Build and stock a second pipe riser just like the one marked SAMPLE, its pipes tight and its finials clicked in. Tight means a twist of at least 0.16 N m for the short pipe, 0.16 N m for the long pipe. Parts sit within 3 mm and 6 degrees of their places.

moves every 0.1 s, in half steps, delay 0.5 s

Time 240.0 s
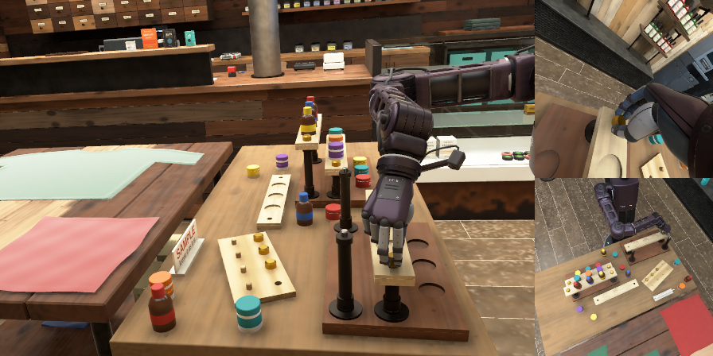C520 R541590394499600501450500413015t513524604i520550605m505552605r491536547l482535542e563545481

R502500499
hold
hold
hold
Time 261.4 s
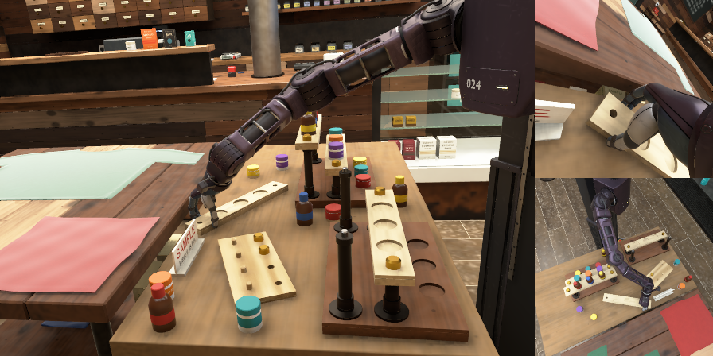C520 R452618496500600500425500566053t512506604i519571605m505571605r492535547l481535543e524543510

Rt500495500i500505500m500505500
Rt500488499i500511500m500514500r500499503l500500502
Rt501490500i500509500m500511500l500499503
Rt501494500i500508500r499501505l501498505
Rr500500505l500499503
hold
Rr500499503l501499503
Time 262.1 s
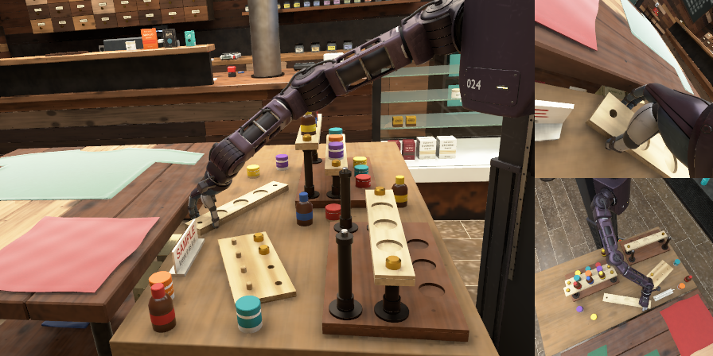C520 R452618496500600500425500566061t512501605i520575605m505575605r492535547l481535542e524543510

hold
R502494499l500500501
R502476499l500500501
R504456502
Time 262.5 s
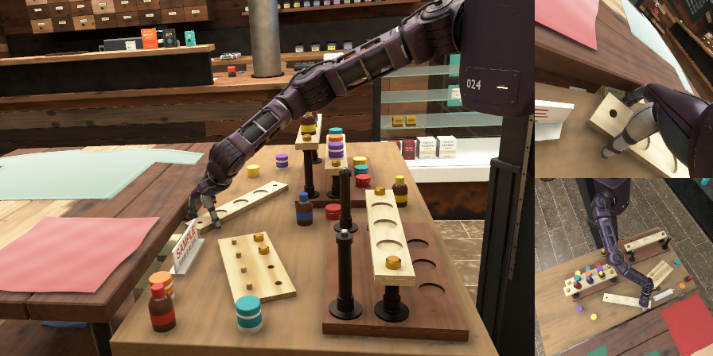C520 R452618496500600500425500566080t513493604i520585605m505585605r492534553l482534547e524543510

R512440509
R522436520
R538454538e518464571
R551478556
R562504570499498498500
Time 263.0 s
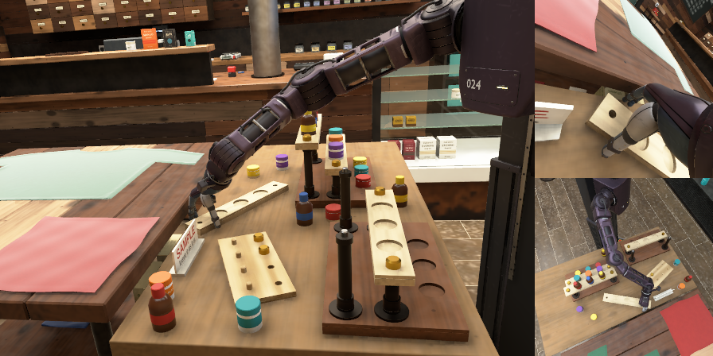C520 R452617496500600500425500566079t513493604i520585606m505585605r492534555l482533549e524542511

R566520572
R562524565
R550522551
R533522534
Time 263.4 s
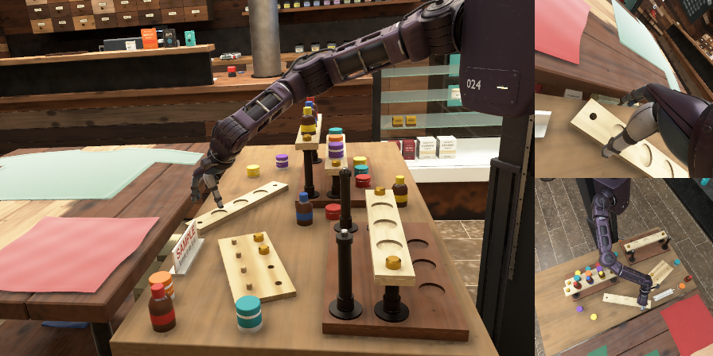C520 R456605501499600500425499566079t513493604i520585606m505585605r491534555l482533550e526536522

R518520517
R508514505500498500500
hold
hold
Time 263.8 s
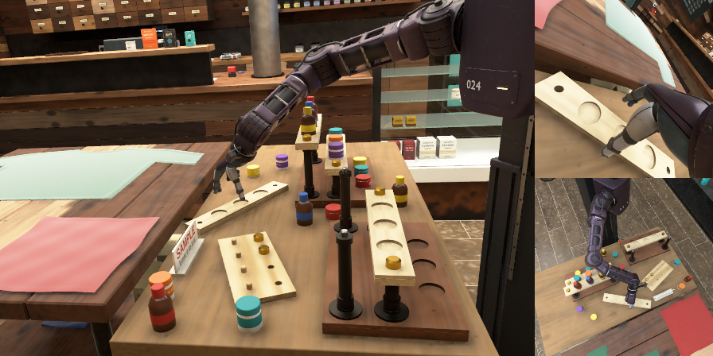C520 R468607515500600500424500566079t513493604i520585606m505585605r491534555l482533550e534533538

hold
hold
hold
R501498497
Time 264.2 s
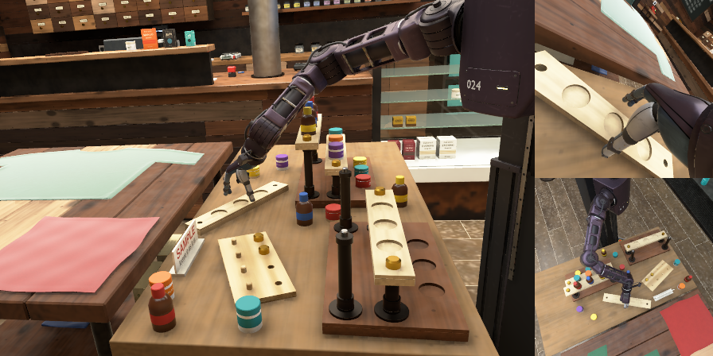C520 R472611520500600500424500565079t513493604i520585606m505585605r491534555l482533550e537533541

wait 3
R500512500t500505500i500496500m500495500
R500526500502502499500
R502528499m500495500
R502522499t500504499i500497499m500495500
R502512499t500504500i500496500m500495500
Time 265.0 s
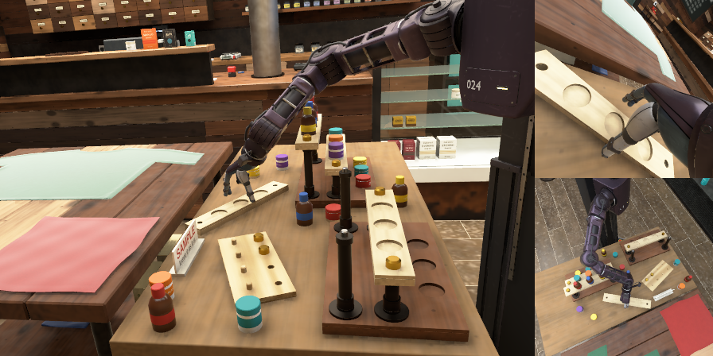C520 R473612520500600500424500565079t513493604i520585606m505585605r491534555l482533550e537533541

Rt500505500i500496500m500495500
Rt500506500i500495500m500495500
Ri500495500m500495500
Rt500505500i500496500m500495500
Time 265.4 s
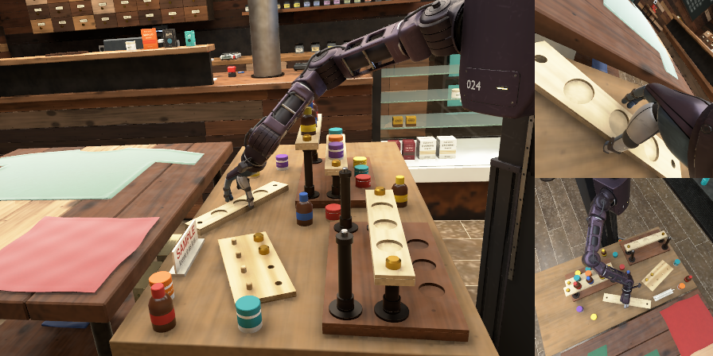C520 R472616520500600500425500566070t513498605i520581606m505580605r491534555l482533550e537536539

Rt500499500i500495500m501500500
Ri500495500
Rt500502500i501500500m500499500
Rt501517499i500495500m500493499r500500499l500500499
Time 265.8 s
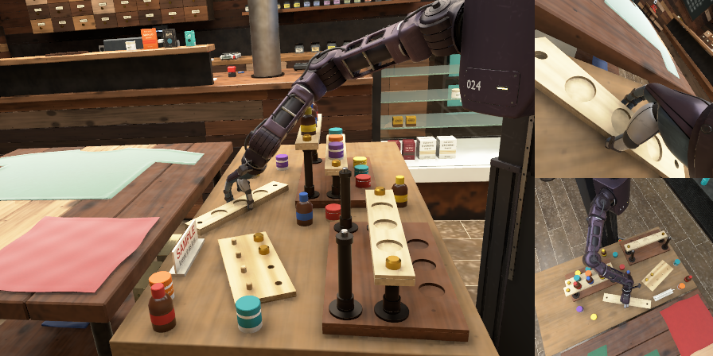C520 R472618520500600500425500566058t513504604i519575605m505574605r491534555l482533550e536536539

Rt502531495i499489499m499486497r500500497l500500498
Rt503539491i499482498m499482496l501500498
R502486499l501500498
R502464499t503537490i499480497m500480495r500500498l501501498e502478511
R501436497r500500498e504464518
R501414494r500500498l500500498
R499404479500498500500
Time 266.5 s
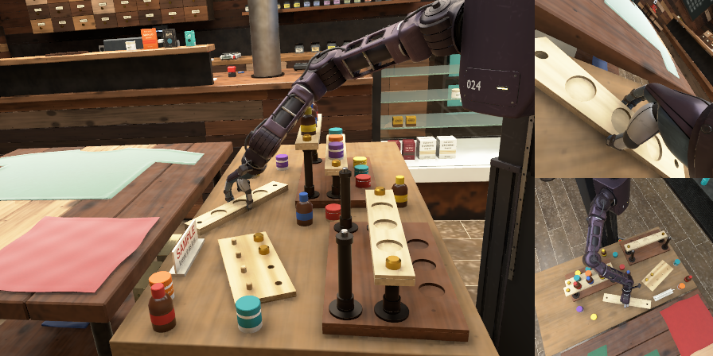C520 R472617520500600500425500566053t513506604i520572605m505572605r491534554l482533549e536536539

R494404457500494500500t502537490r500500498l500500498
R490416431500492500500
R490430412502490499500e467480469
R492444399502488499500r500501498l500501499e455470455
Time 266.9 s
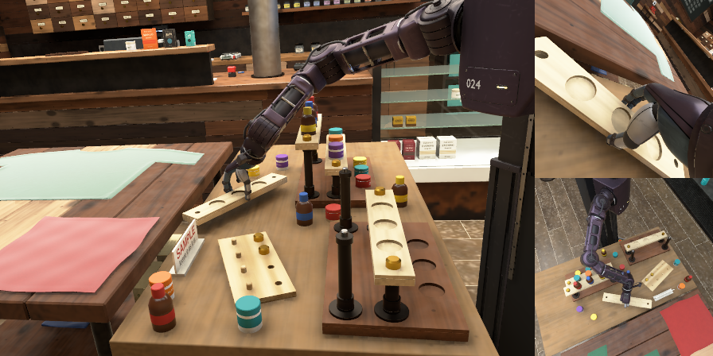C520 R472609520500600500425500566052t513507604i520572605m506572605r492534551l483534546e537532541

R496452392499488498500e454460449
R505460391499486498500e453450440
R514464390500486500500e454444434
R522468392500484500500
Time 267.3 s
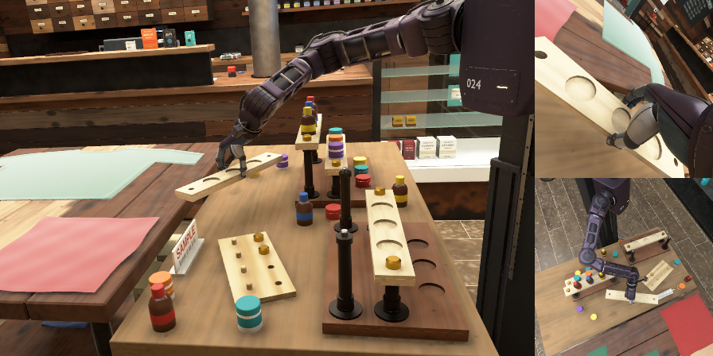C520 R471591510500600500422500563052t513507604i520572605m506572605r492534549l482534544e536527542

R531470394500484500500
R540470398500484500500e473440430
R551470400500484500500t504537490i498480497r500501499l500501499e478436427
R564470406500484500500e486442431
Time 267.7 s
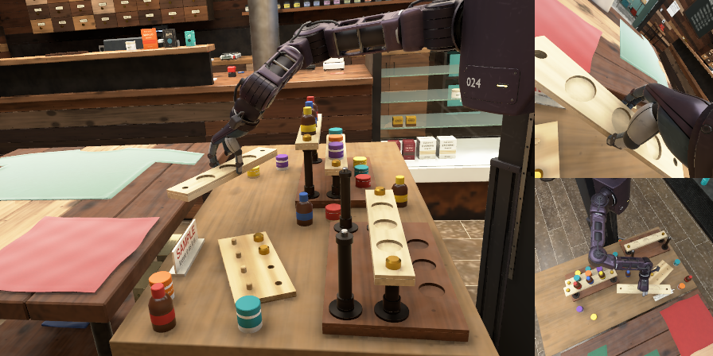C520 R471581488501600501416500555052t512507604i520572605m506572605r492534548l482535543e527519531

R573470413500484500500e491444433
R580472420499484498500e497446434
R587474425499482498500e503440430
R595478434500484500500e512432420
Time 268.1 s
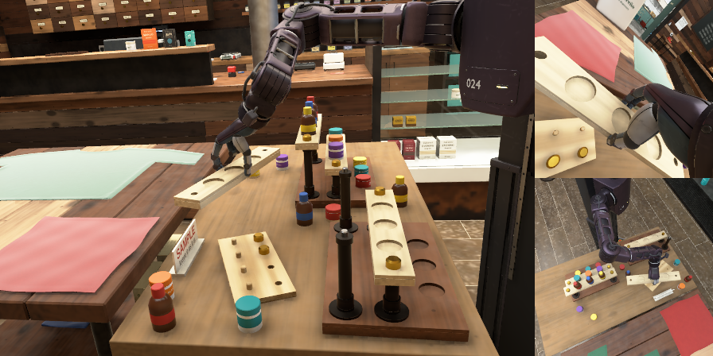C520 R476576469500600501411500546052t512507604i520572605m506572605r492534548l482535543e520508517

R602480441502484499500e521428412
R602484448501486497500e530428408
R605490456499486498500e538436406
R597504466500488500500e532464414
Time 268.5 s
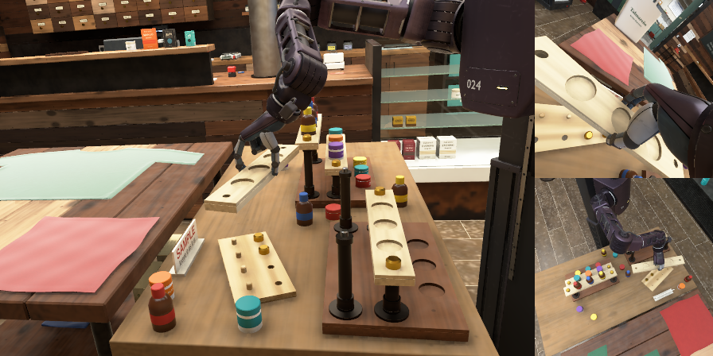C520 R492570449500600500406500534052t513507604i520572605m506572605r492535547l482536543e518496502

R583518474500490500500e524488424
R558528483e511508442
R531534490501496497500e500522462
R513530494e495524480
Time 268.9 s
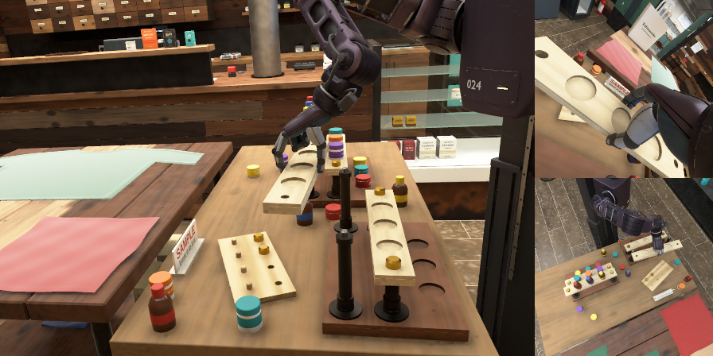C520 R513567437500600501403500524052t513507604i520572605m506572605r492535547l482536543e522482484

R503514498
hold
R503498501
hold
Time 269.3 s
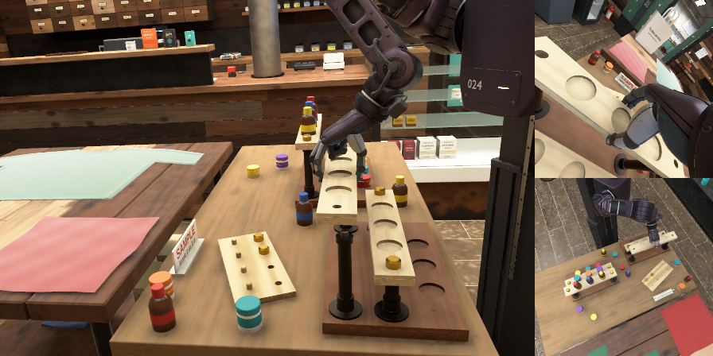C520 R528571433499600501402499518052t513507604i520572605m506572605r492535547l482536543e527478468

hold
hold
hold
R506500501
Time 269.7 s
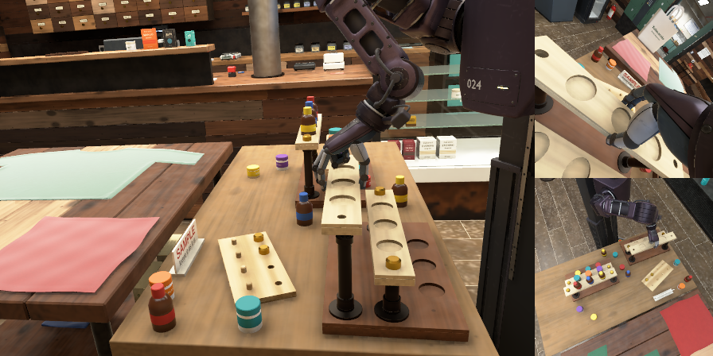C520 R528574433500600501401500517052t513507604i520572605m506572605r492535547l482536543e527481466

R506504501
R506508501
R502508499
R502510499
R502510499
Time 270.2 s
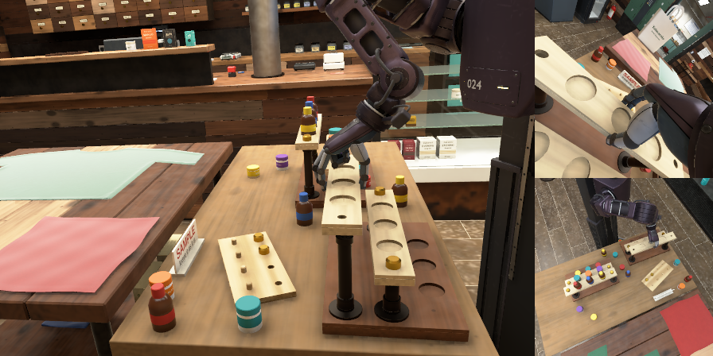C520 R528574433501600501401500517052t513507604i520572605m506572605r492535547l482536543e526481466

R503510498
R503506498
hold
R503502501
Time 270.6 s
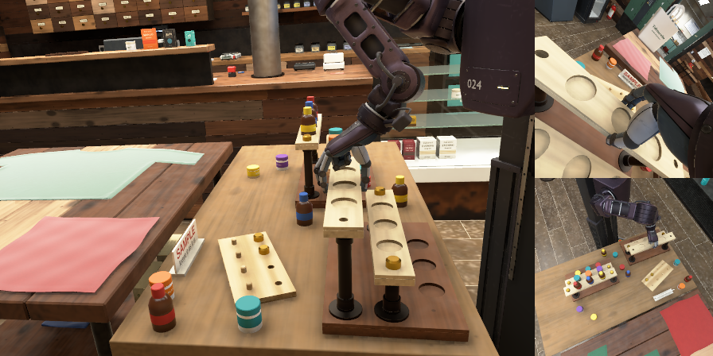C520 R529576433501600501401500517052t513507604i520572605m506572605r492535547l482536543e526482465

hold
hold
R502498499
hold
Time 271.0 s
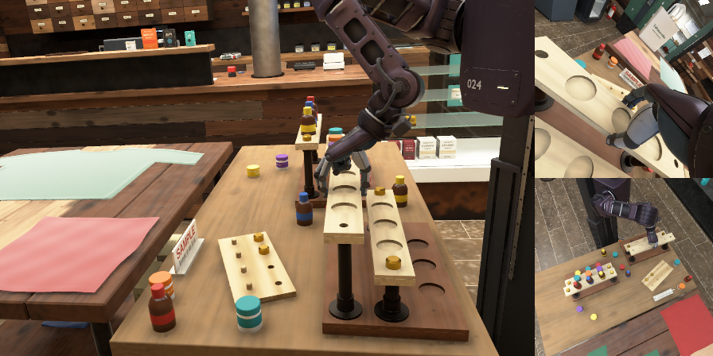C520 R529578433500600501401500517052t513507604i520572605m506572605r492535547l482536543e526484464

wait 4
R502502499t501522497i499489499m499489498
Rt500502500i500499500m500499500
Rt500498500i500502500m500502500
R503496501t500496500i500504500m500504500
R504484500t500490499i500509500m500509500r500500501l500500501
R503472498t500488499i500510500m500513500r500499503l500499503
R502468499t500493500i500506500m500507500r500499506
R502472499t500499500i500501500m500501500l501498505
R502482499l500499502
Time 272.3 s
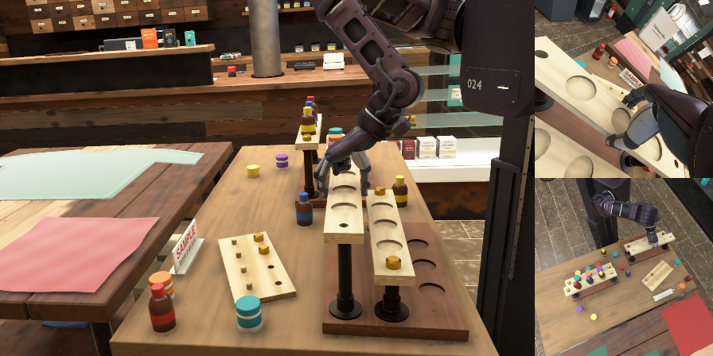C520 R529578433500600501401500517055t513505604i520573605m506573605r492535547l482536543e525484465

R502492499r500499502l500500502
Rr500500502l500500501
Rr500500502l501499503
Rr500500502
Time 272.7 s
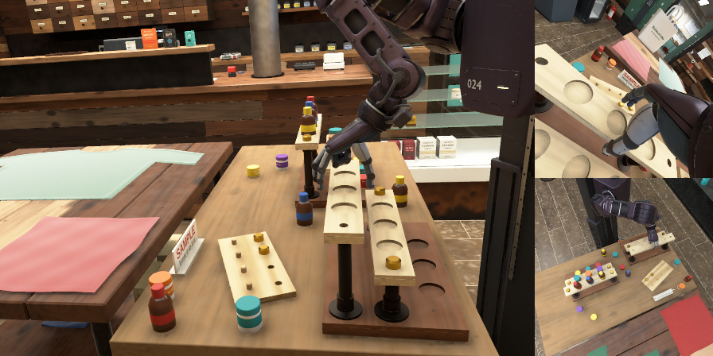C520 R529573433500600501401500517077t513494604i520583605m506584605r492534550l481535545e526481467

hold
hold
hold
hold
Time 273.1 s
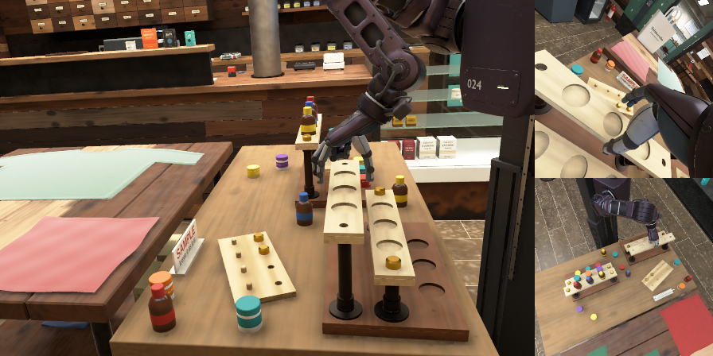C520 R529571433500600501401500517073t513496604i520582605m506582605r492534554l482533548e527479468

R488492507501496502500t499514500i500488500m500488500
R472482515501490502500
R449478527500486500500i500489500m500488500
R433480537500482500500t500505500e495480583
R419482543500480500500t500505500m500498500e490496602
R414488544500478500500t501513499i499494499m499495499r500500498l500500498e481526622
R414504544498478501500t500500501i500499500m500499500r499500500l500501500e477558627
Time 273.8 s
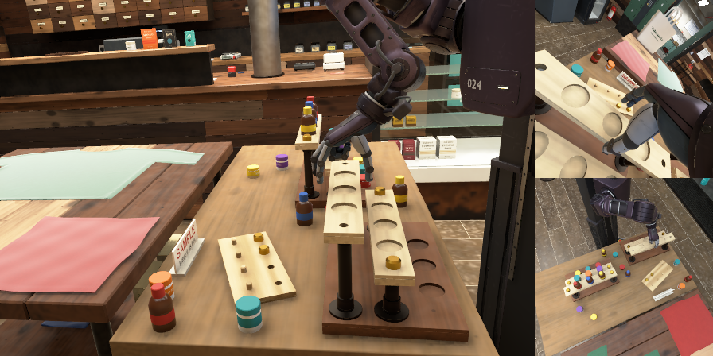C520 R528571433500600501401500516069t513498604i520580606m506580605r492534556l482533550e527478469

R420524542498478501500t500497500l500500501e481580613
R431552536500482500500r500500501l500500501e483596586
R444574528501486502500t500497500m500501500e485606563
R460588520499490503500e489612542
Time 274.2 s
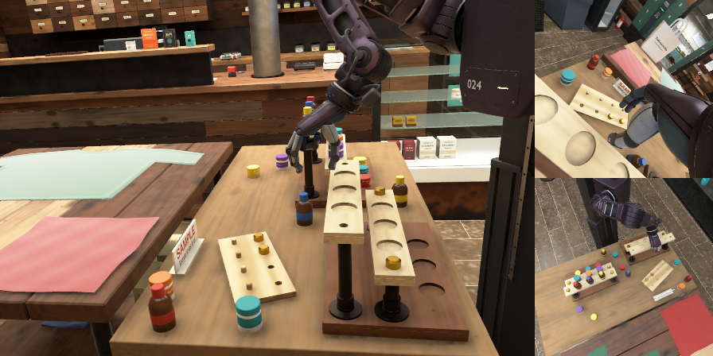C520 R517567439500600501400500506046t512510604i520569605m506569605r492534556l482533550e525475486

R471596513498492501500e495612534
R482600509
R491596505498498501500
R497584499499498503500
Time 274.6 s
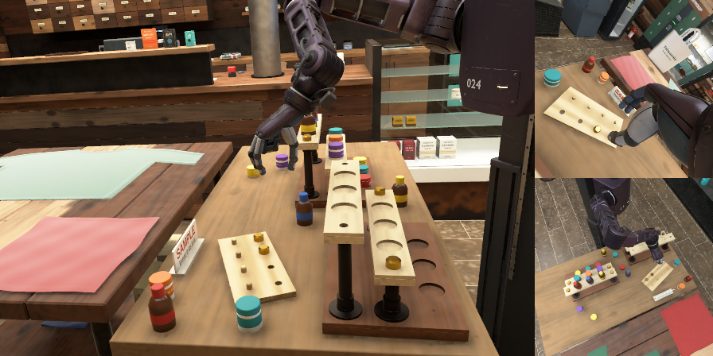C520 R499569448501600501400501490042t512513605i520567605m506567605r491534555l482533550e521490508

R501574497e502560492
R502558499e506556499
R503544501
R502526499
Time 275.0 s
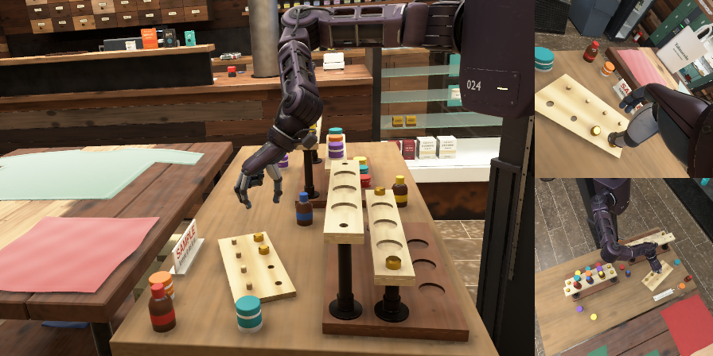C520 R490591453501600501401501483044t512511605i520568605m505568605r492534556l482533550e519511515

hold
hold
hold
hold
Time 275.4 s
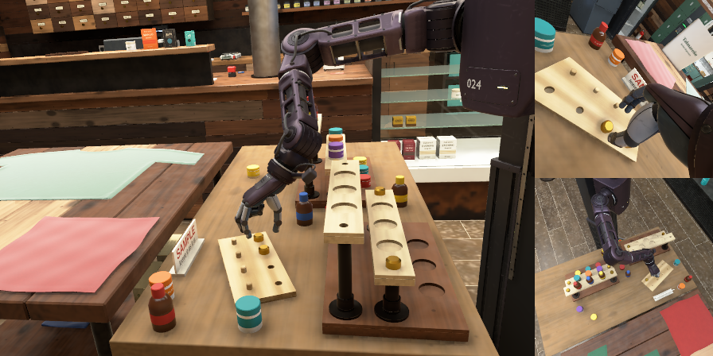C520 R489606453500600501402500482044t512511605i520568605m505568605r492534556l482533550e519523513

hold
R503510498499500498500t500505500i500495500m500495500
R503522498
R503526498t500505500i500495500m500495500
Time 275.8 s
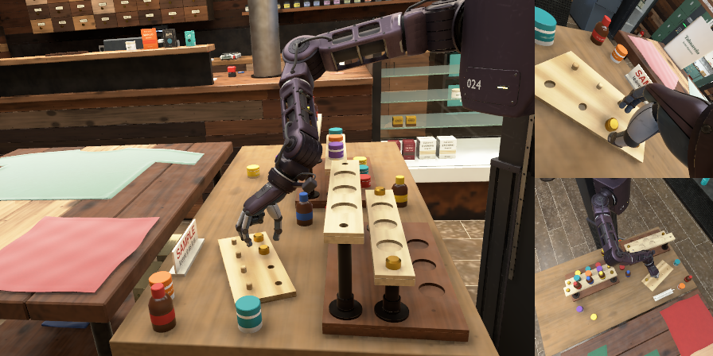C520 R489610453500600501402500482044t512511605i520568605m505568605r492534556l482533550e519526512

R502520499t500505500i500494500m500495500
R502510499t500504500i500494500m500495500
Rt500504500i500494500m500495500
Rt500505500i500494500m500495500
Ri500494500m500495500
Rt500505500i500494500m500495500
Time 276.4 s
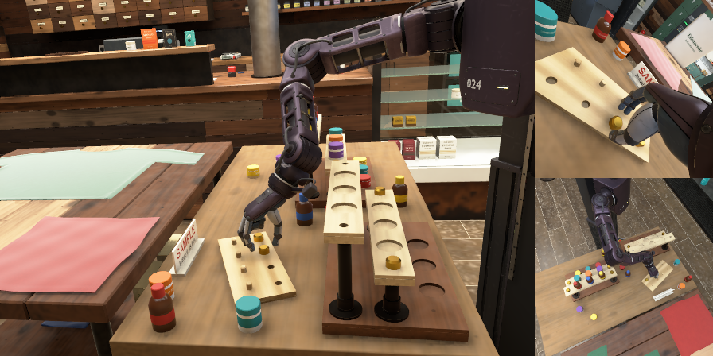C520 R489613453501600500402501482035t513515605i520563606m505563605r492534556l482533550e520529511

Rt500505500i500494500m500495500
Rt500500499i500494500m500500499
Rt500505499i499497499m500498499
Rt501512497i499495498m500495498r500500498l500500498
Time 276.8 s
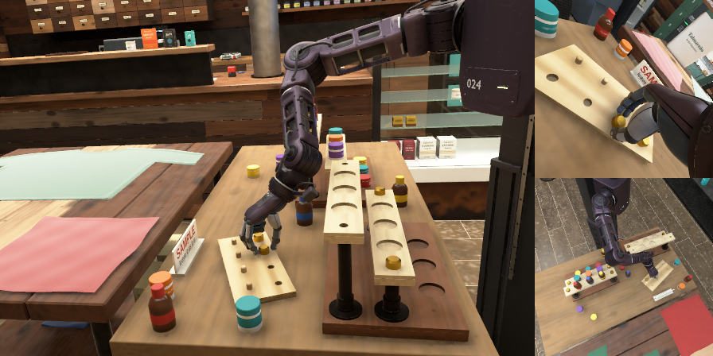C520 R489615453500600500402500482024t513520605i520556606m505557605r492534556l482533550e520530511

Rt502518495i498494497m499492498
Rt501514496m499494498r500500497l501500498
R502488499t501514496i499493497m500493497l501501498
R502468499m500493497r500500498
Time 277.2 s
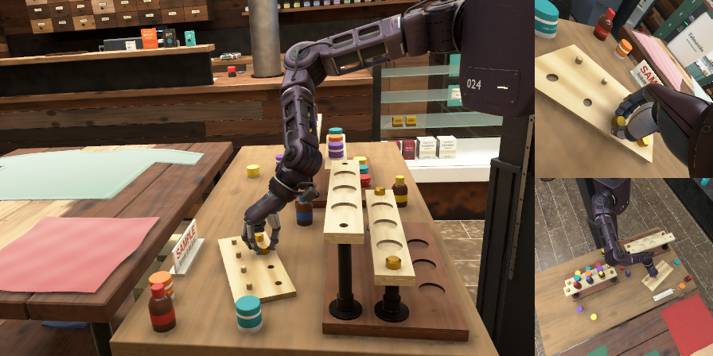C520 R489615453500600500402500482018t513522605i521551606m505554606r492534556l482533550e520530511

R501444490498498501500r500500498l500500498
R500424477498494501500e493452504
R499416461500488500500t501515496i498493498m500492497r500500498l500500498e489444490
R500414443502482499500r500500498
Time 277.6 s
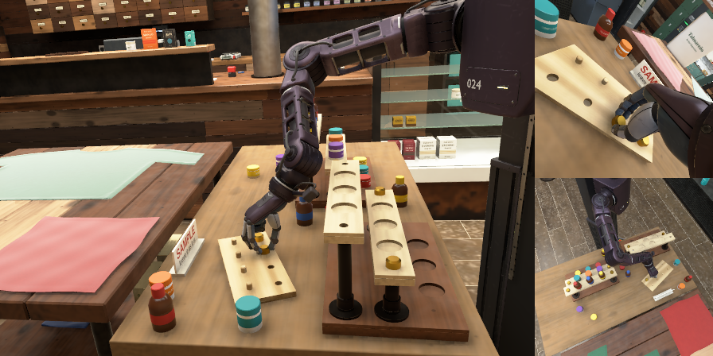C520 R489615453500600500402500482016t513524604i520551606m505553605r492534554l482533548e520530511

R503420430502476499500i498492498r500500498l500501498
R507426420502472499500t501516495r500501498
R512432417500470500500
R518436416500470500500l500501499e492460449
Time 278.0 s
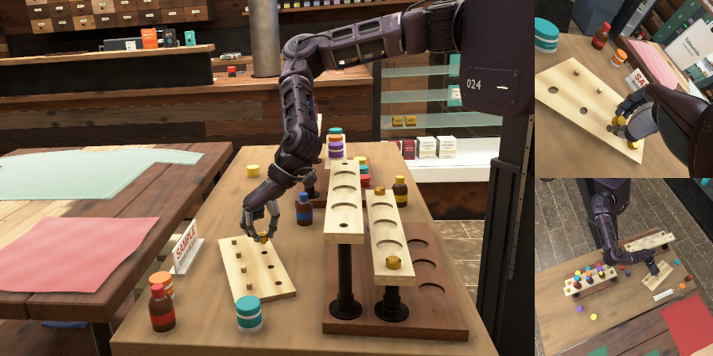C520 R489605451500600499402500480015t513524604i521550605m505553605r492533551l482533546e519524513

R528444419500470500500r499501499e494458449
R535446420500468500500
R544450423500466500500
R552450428500466500500
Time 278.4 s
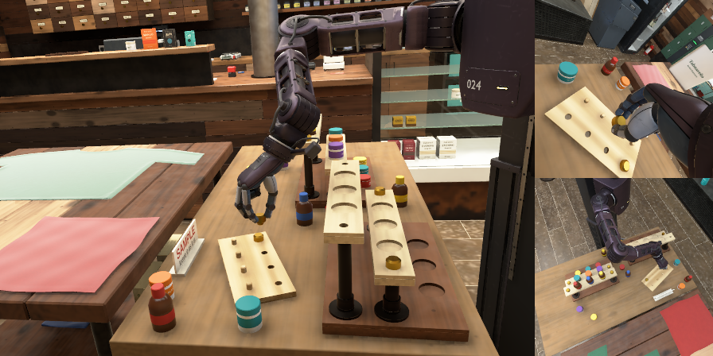C520 R489588438501600500406501465015t513524605i520550606m506553605r492534549l482534544e517514507

R561456432500466500500r500501499
R569458433500466500500e506468456
R576466441500466500500e507472458
R581474448500468500500e506480461
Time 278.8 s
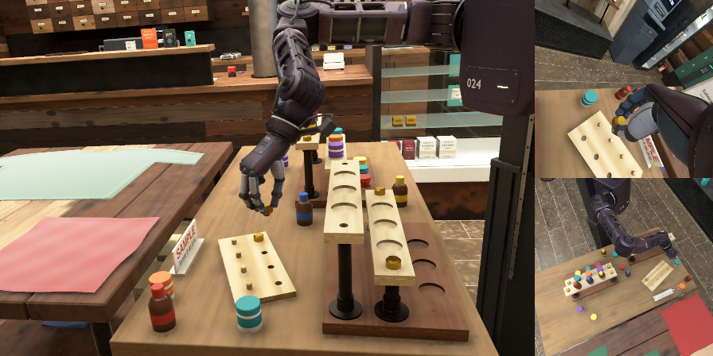C520 R494576421500600501416501445015t513524605i520550606m506553605r491535548l482535543e516505496

R574492459499472498500e504496465
R559512470499480498500e501510471
R541526482500488500500e499518479
R521532492500494500500e499520487
